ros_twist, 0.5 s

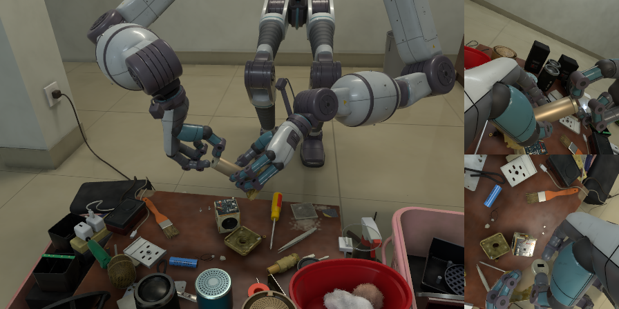R 739 -148 201, -18 76 -62, -18 -65 -74, 13, tips 24 34 133, 26 79 135, 9 54 91. L 734 -96 168, 18 -81 -55, -98 -22 0, 25, tips 22 -35 153, 29 -81 154, 5 -79 155. Camera 1415 37 648, -83 -18 -53, -18 98 -4

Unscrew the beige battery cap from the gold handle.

right_twist: {linear: {x: 0.004, y: -0.002, z: -0.005}, angular: {x: 0.29, y: -1.20, z: 0.96}}
right_gripper: {position: 0.000}
right_thumb: {thumb_x: 0.000, thumb_y: 0.006, thumb_z: -0.001}
right_index: {index_x: 0.001, index_y: -0.009, index_z: -0.002}
right_middle: {middle_x: 0.000, middle_y: 0.000, middle_z: -0.013}
left_twist: {linear: {x: 0.001, y: 0.002, z: 0.000}, angular: {x: 0.00, y: 0.00, z: 0.00}}
left_gripper: {position: 0.010}
left_thumb: {thumb_x: -0.002, thumb_y: 0.001, thumb_z: 0.000}
left_index: {index_x: 0.000, index_y: 0.000, index_z: 0.000}
left_middle: {middle_x: 0.002, middle_y: 0.001, middle_z: -0.002}
